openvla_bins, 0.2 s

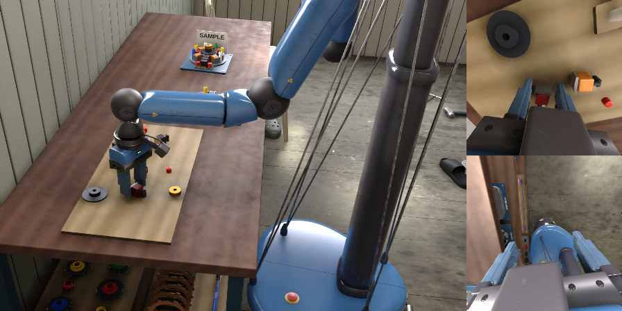R 268 -394 1846, -5 83 55, 99 -2 13, 94. L -248 75 1227, -6 83 55, 55 -43 71, 42. Base. Camera 783, 5 -83 -55

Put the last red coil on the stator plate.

128 128 128 128 128 128 255 128 128 128 128 128 128 4 128 128 128
